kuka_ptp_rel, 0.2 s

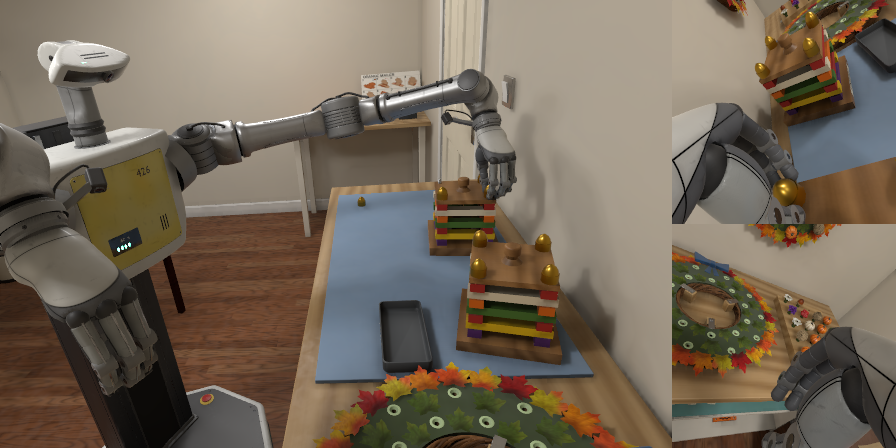R joints 94 95 -71 114 -96 76 -127, 544 -341 260, 0 0 -100, 98 -17 0, 30, tips 15 28 134, 25 73 135, 7 74 135, -11 74 132. L joints 79 60 -54 43 111 -81 -53, 773 475 171, 0 0 -100, -60 80 0, 22, tips 15 -30 134, 25 -68 135, 6 -68 135, -11 -64 132. Torso joints 649. Base. Camera 928 -536 558, -45 79 -42, 88 47 -8

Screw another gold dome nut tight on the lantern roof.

R: GRIP(30.0)
L: PTP_REL {A1 -0.08, A2 0.07, A3 0.15, A4 0.17, A5 0.08, A6 0.09, A7 -0.14}
L: GRIP(21.7)
L: SET_index({index_x 0.1, index_y -1.0, index_z -0.1})
L: SET_middle({middle_x 0.0, middle_y -1.0, middle_z -0.2})
L: SET_ring({ring_x 0.0, ring_y -1.4, ring_z 0.0})
